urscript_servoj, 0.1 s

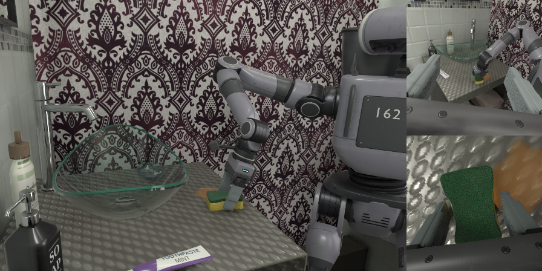R joints -30 111 7 127 -110 65 110, 352 -432 22, 17 -29 -94, -84 -54 1, 74. L joints 61 26 -8 131 -84 73 4, 318 69 422, 17 -98 -7, -98 -16 -11, 94. Torso joints 302. Camera 1082 -198 400, -89 -38 -25, -40 92 3
servoj([-0.5276, 1.9346, 0.1203, 2.2079, -1.9281, 1.1412, 1.9277]) # right
rq_move(55) # right
servoj([1.0644, 0.4516, -0.1442, 2.2831, -1.4695, 1.2726, 0.0689]) # left
rq_move(0) # left
set_torso([0.302])

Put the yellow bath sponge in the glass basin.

servoj([-0.5327, 1.9397, 0.1265, 2.2076, -1.9233, 1.1402, 1.9303]) # right
rq_move(153) # right
servoj([1.0635, 0.4516, -0.1434, 2.2823, -1.4685, 1.2726, 0.0671]) # left
